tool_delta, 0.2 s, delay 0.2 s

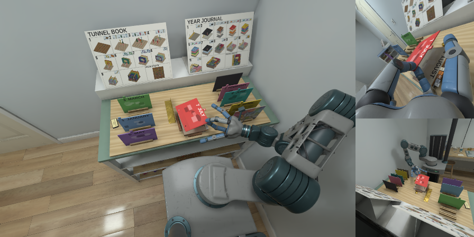R 155 622 369, -90 17 39, 21 98 5, 0, tips 0 -8 156, 98 0 156, 0 8 157, -109 0 151. Base. Head -10 58. Camera 739, 0 85 53, 100 0 0

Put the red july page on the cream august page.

R499511503500509499500t500521486i500500500m500466473r500500500 B500500500
